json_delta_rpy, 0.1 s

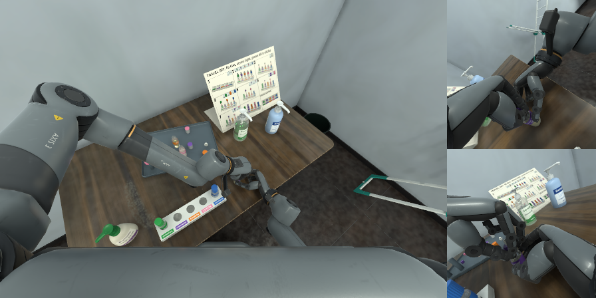R 420 -69 39, 24 88 -40, 97 -26 1, 21, tips 17 26 123, 25 64 126, 6 63 125, -14 43 57. L 410 -66 77, 8 2 -100, -42 91 -2, 2, tips 18 -36 122, 23 -46 122, 6 -63 124, -13 -41 57. Base. Head 0 57. Camera 120 0 727, 55 0 -84, 0 -100 0

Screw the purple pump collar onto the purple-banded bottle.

{"right": {"grip": 0.07}, "left": {"position": {"x": 0.0, "y": 1.9, "z": -0.1}, "rotation": {"roll": 0.0, "pitch": 0.1, "yaw": -11.5}, "grip": 0.00, "middle": {"middle_x": 0.0, "middle_y": -0.1, "middle_z": 1.0}, "ring": {"ring_x": -0.1, "ring_y": -1.5, "ring_z": -0.8}}}
